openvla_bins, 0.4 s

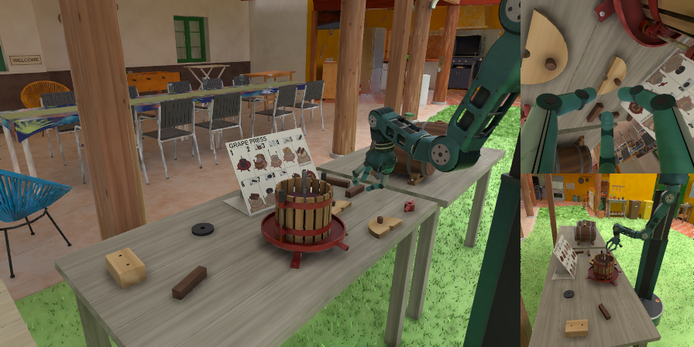R 358 31 1221, -27 66 70, -63 -67 40, 34, tips 0 -25 152, 22 13 152, -22 13 152. Base. Camera 619, -1 -94 -34

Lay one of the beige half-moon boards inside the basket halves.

154 137 143 107 171 163 58 128 128 128 128 128 128 128 128 128 128 128 128
